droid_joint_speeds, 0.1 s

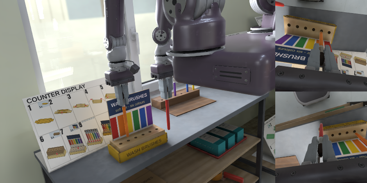R joints -40 41 16 111 0 11 45, 329 33 226, 0 0 -100, 10 99 1, 13. L joints -2 41 19 107 0 13 -3, 416 174 224, 0 0 -100, 10 100 0, 13. Torso joints 845. Base. Camera -276 616 502, 77 -57 -29, -62 -78 -11

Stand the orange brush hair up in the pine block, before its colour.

[0.00, 0.00, 0.00, 0.00, 0.00, 0.00, 0.00, 0.90, 0.02, 0.11, 0.05, -0.05, 0.00, -0.11, -0.02, 0.90, 0.000, 0.000, 0.000, 0.00]
